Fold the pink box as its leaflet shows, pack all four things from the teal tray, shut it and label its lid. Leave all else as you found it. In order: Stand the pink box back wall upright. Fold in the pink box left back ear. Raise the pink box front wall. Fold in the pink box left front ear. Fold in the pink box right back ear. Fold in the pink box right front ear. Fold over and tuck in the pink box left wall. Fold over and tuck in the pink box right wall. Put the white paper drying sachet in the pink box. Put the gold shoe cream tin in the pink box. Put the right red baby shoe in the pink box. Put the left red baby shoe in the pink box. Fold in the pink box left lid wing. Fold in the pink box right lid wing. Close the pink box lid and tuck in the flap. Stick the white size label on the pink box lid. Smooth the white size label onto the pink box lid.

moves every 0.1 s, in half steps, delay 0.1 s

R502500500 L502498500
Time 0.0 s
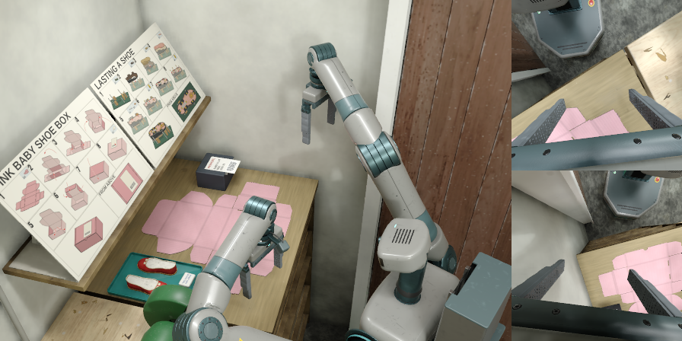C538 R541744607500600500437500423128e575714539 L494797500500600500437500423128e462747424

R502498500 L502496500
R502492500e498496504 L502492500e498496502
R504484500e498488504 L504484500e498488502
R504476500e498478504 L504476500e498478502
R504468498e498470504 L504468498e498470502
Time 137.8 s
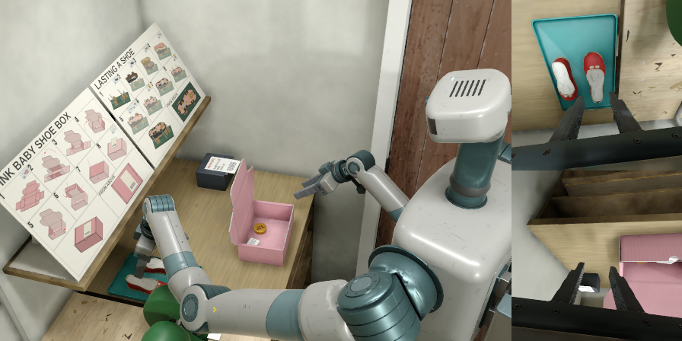C538 R526791591436568536451500413051e622777508 L406794511466594507480500402050e467734429

hold
L492536500500506500514
L484570501500510500500
L484588501500510500500
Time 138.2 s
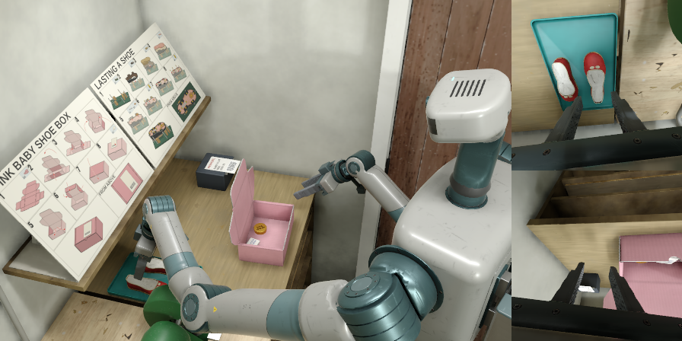C538 R526791591436568536451500413051e622777508 L406796511467594507479500402064e467734430

L488576501500506500500
L496558500500504500500
L500544498
L502528496
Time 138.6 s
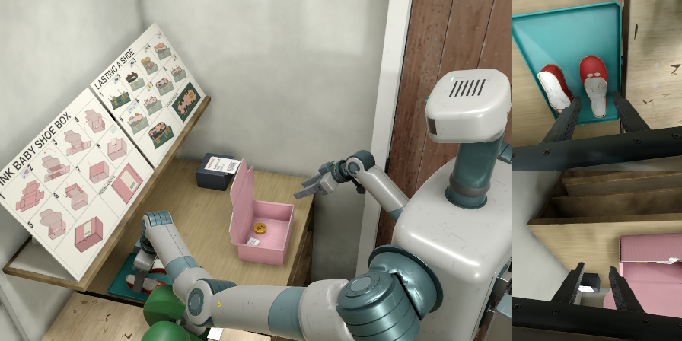C538 R526791591436568536451500413051e622777508 L403809512467594508475500403064e470734433

hold
hold
hold
hold
L502498498500500500492
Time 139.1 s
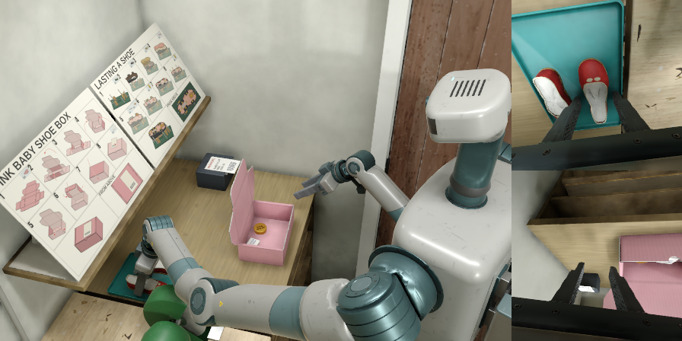C538 R526791591436568536451500413051e623777508 L404812511467594508475500403064e471735434

hold
L502496498500500500492
hold
L500496496500500500492
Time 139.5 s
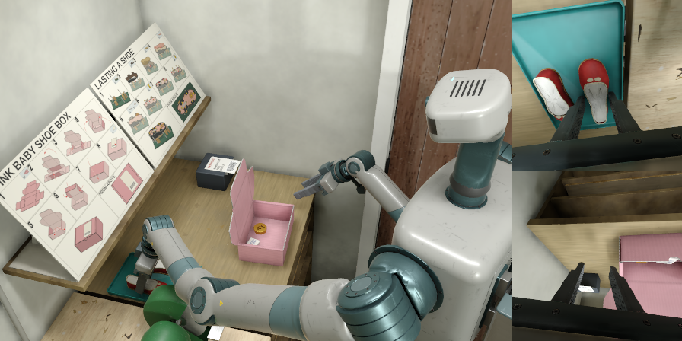C538 R526791591436568536451500413051e622777508 L404812512467594508475500403048e471735435

hold
L502498496502500500492
hold
hold
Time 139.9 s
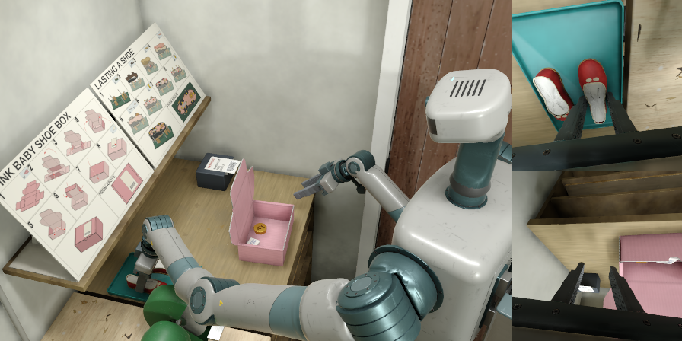C538 R526791591436568536451500413051e622777508 L404812512467594508475500403040e471735434

L502498498500500500492
L502484498
L504458496500500500492
L506434496
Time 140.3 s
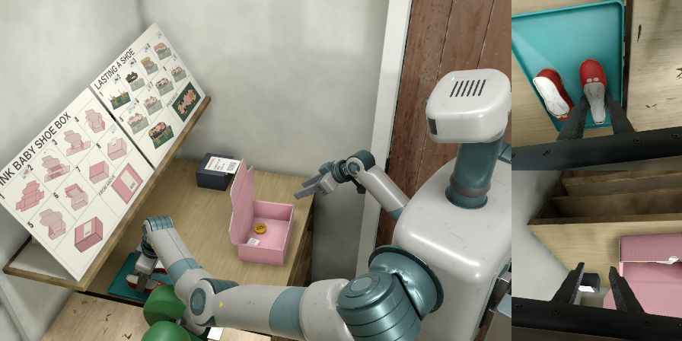C538 R526791591436568536451500413051e623777508 L404812511467594509475500403037e471735434

L508420494
L508432494
L506456496
hold
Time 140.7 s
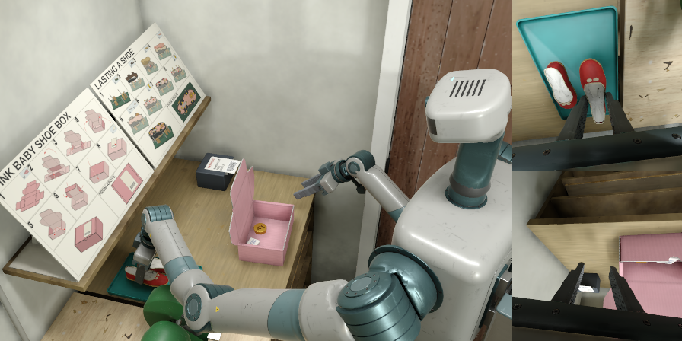C538 R526791591436568536451500413051e623777508 L405801511467594509475500403036e469735430

hold
hold
hold
L542490495500510504500e500520472
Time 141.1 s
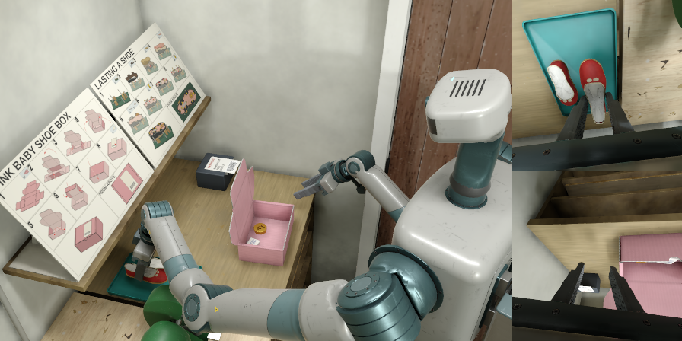C538 R526791591436568536451500413051e622777508 L405799511467594509475500403036e468735430

L587486491500522506500
L625484487502532508500
L637482486502534508500
L641482486502536508500
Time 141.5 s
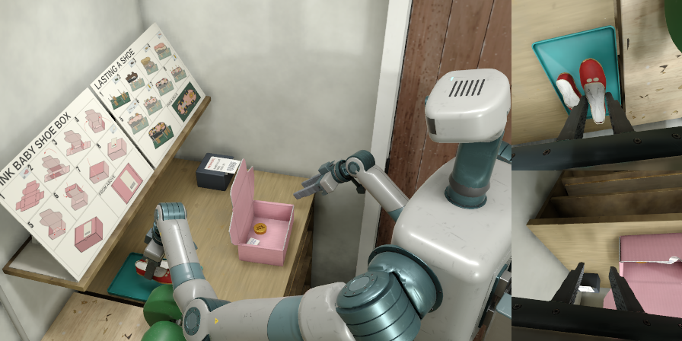C538 R526791591436568536451500413051e623777508 L415797511465593512466499406036e469741422

L641482488500536508500
L641484488500536508500
L641482488500536508500
L641482488500536508500e520528469
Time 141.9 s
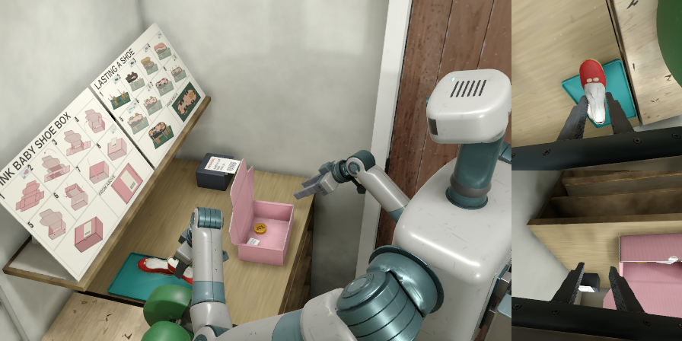C538 R526791591436568536451500413051e622777509 L439794509463591520447498415036e473750412

L641482488500536508500e519524477
L643482488500536508500e519522483
L643482490502536508500
L640482498502538508500
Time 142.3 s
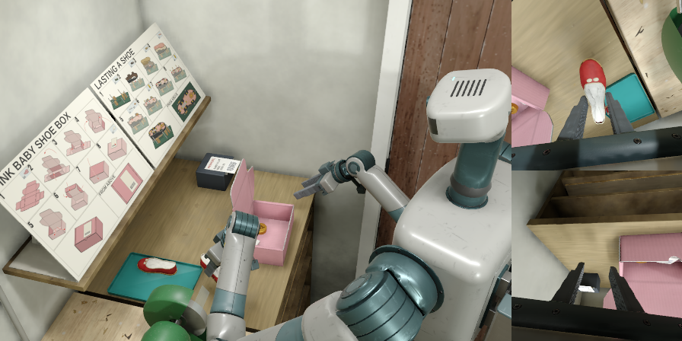C538 R526791591436568536451500413051e622777508 L462791507464589528431494428036e476755407

L636482510502542506500
L622484533500546504500
L603486554498548502500
L577490579498548498500
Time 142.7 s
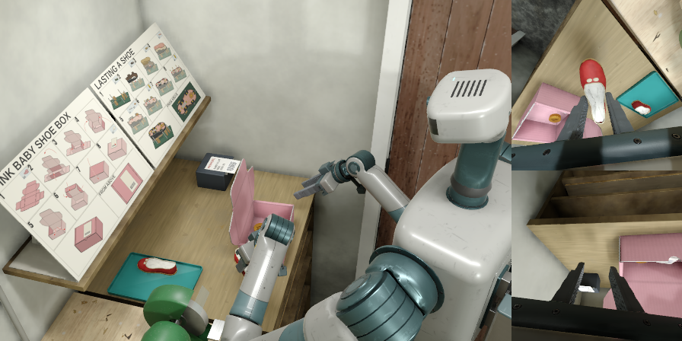C538 R526791591436568536451500413051e622777509 L485789508467587537416491446036e480758408

L558494596498548494500e494468570
L542494607498548492500
L538494610498548492500
L535492614498548492500
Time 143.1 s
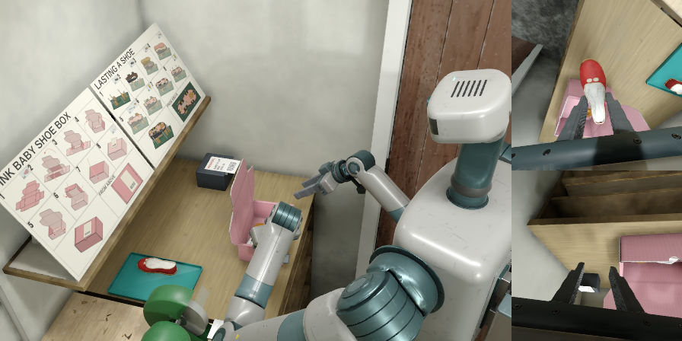C538 R526791591436568536451500413051e622777509 L496788523480588542405492471036e480754419

L533492614498548492500
L533492614498548492500
L531498612498548492500
L526522602498542494500
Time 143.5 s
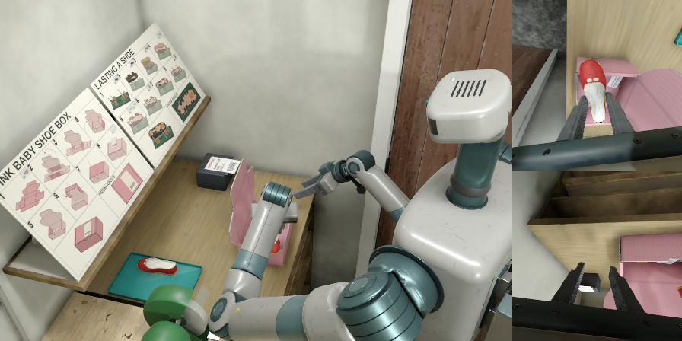C538 R526791591436568536451500413051e622777509 L502787543496590544400496499036e481746434

L515554585500534496500
L505588558500522496500
L494608532502510498500
L491602512
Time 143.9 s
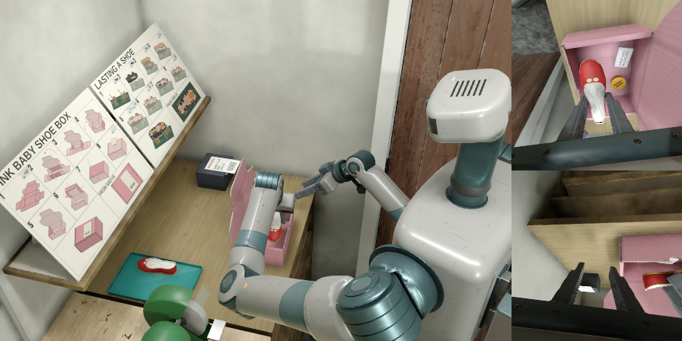C538 R526791591436568536451500413051e622777508 L505795559509590542402500521036e487740446

L492580500
L496546498
hold
hold
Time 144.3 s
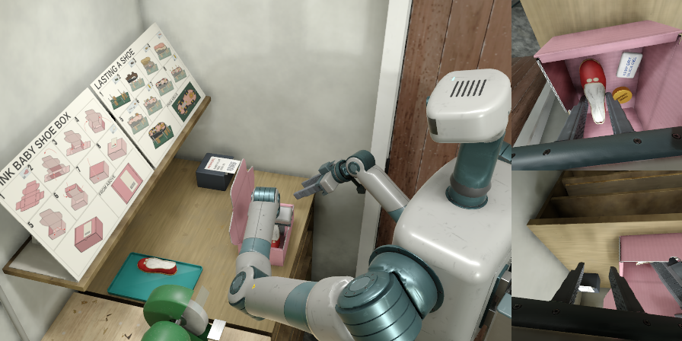C538 R526791591436568536451500413051e622777508 L504809561510590543402500522036e492744447

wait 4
L498496496
hold
hold
L500498496
hold
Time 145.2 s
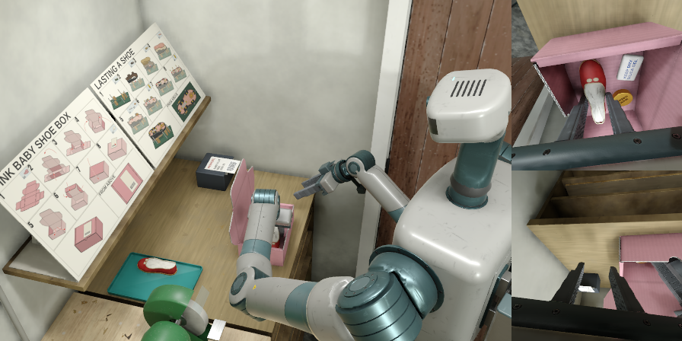C538 R526791591436568536451500413051e622777509 L504810560510590543402500522036e492744447

hold
L500498496500500500510
L500496496500500500507
hold
hold
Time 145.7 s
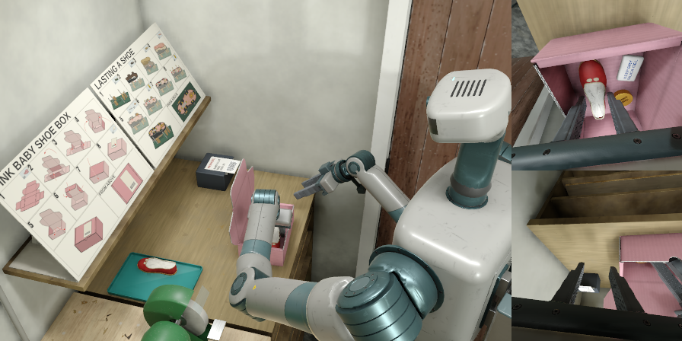C538 R526791591436568536451500413051e622777509 L504810560510590542402500522043e492744446

L500478496
L502434494
L503394488
L501372476500498502500e452466491
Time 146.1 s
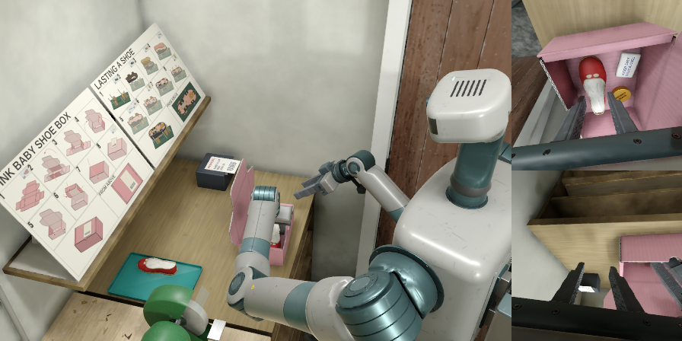C538 R526791591436568536451500413051e622777509 L504805560509590543402500522043e491743446

L495386450502492502500
L483422415502482506500
L477460382504474508500
L472486366504470508500
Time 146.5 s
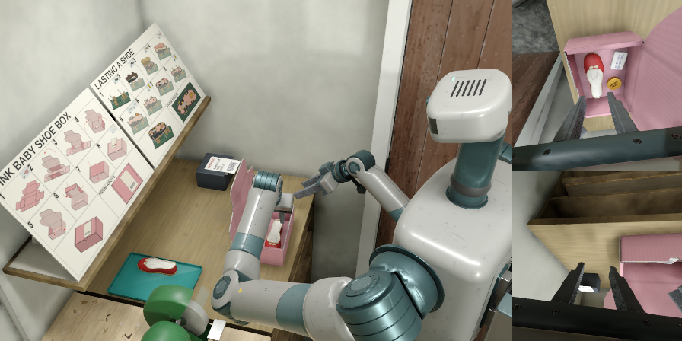C538 R526791591436568536451500413051e622777509 L503787551505590544401497516043e482741441

L470496360504470508500
L468500358504470508500
L466502358503468510500
L462502360503466510500
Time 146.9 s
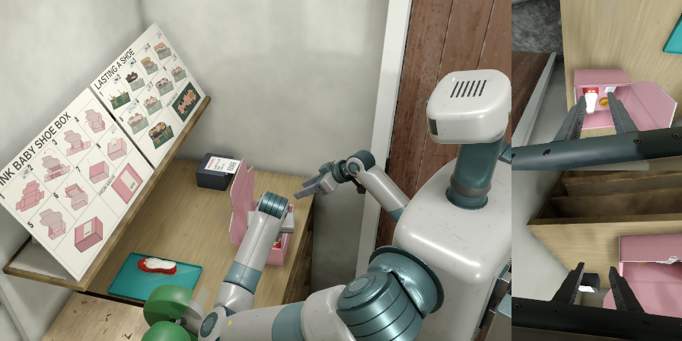C538 R526791591436568536451500413051e622777509 L498786529492588546400492498043e476748423

L456502371504462508500
L440502392504458506500
L426504424502454502500
L414506461500452500500e497504476
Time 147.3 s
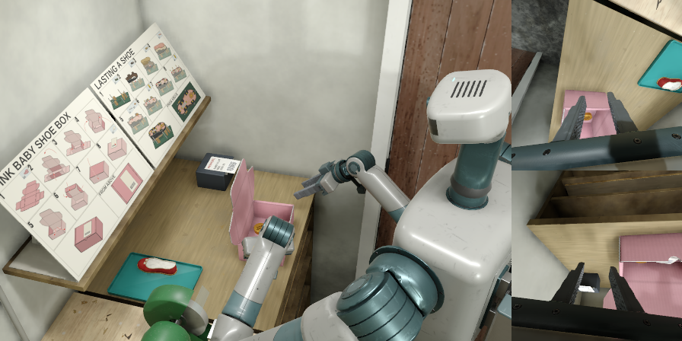C538 R526791591436568536451500413051e622777509 L490786508478586545404488476043e474754405

L408506493500450496500e500496504
L403506514500450494500
L400506526500452492500
L402506530500452492500
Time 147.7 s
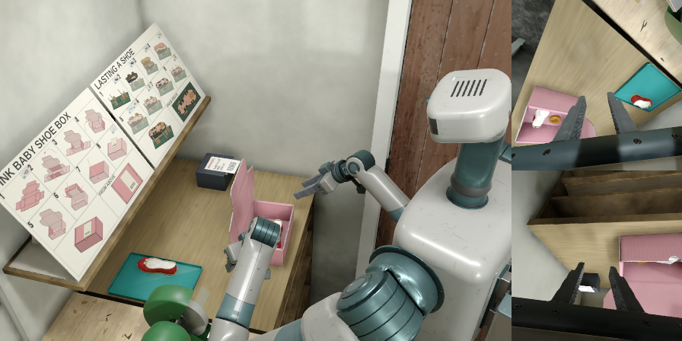C538 R526791591436568536451500413051e622777509 L474788507468587537414490450043e474754403

L400506532502452492500
L402504532502452494500
L400504532502452494500
L402504534502452494500
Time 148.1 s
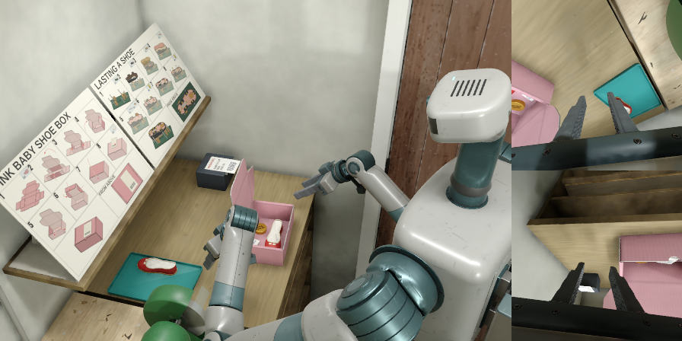C538 R526791591436568536451500413051e622777508 L457789513464589528431495428043e475753411

L400504534502452492500
L400504534502452492500e498460574
L398504532502452494500e495452578
L394506532502454494500
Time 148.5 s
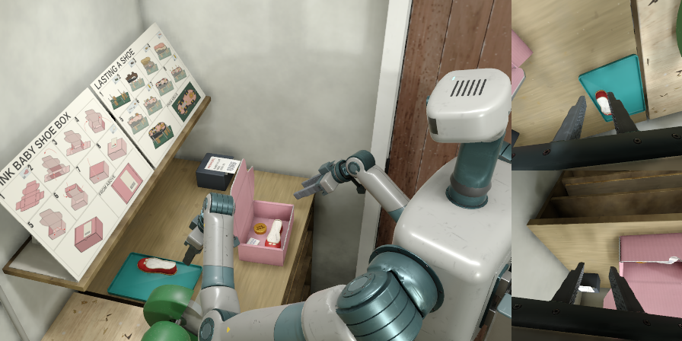C538 R526791591436568536451500413051e622777508 L440791519462591518453498412043e476748422

L384508529502462496500
L376514523502474496500
L389514513
L428510504
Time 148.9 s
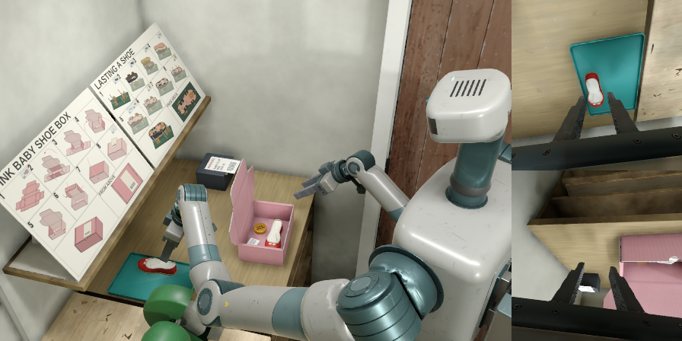C538 R526791591436568536451500413051e622777508 L420793524462592510473499404043e475738435

L466502498502498502500
hold
hold
hold
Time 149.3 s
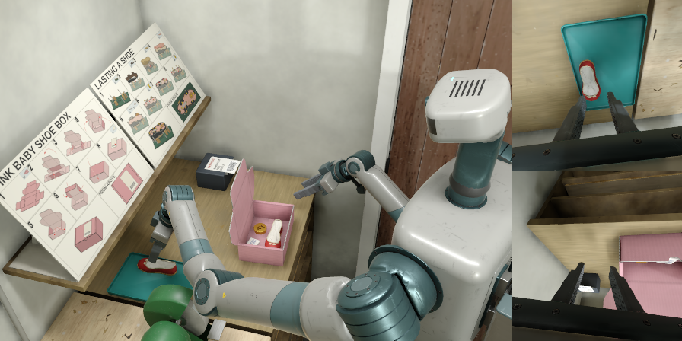C538 R526791591436568536451500413051e623777508 L414794525461592510475500403043e473733439

hold
hold
L502500498
hold
hold
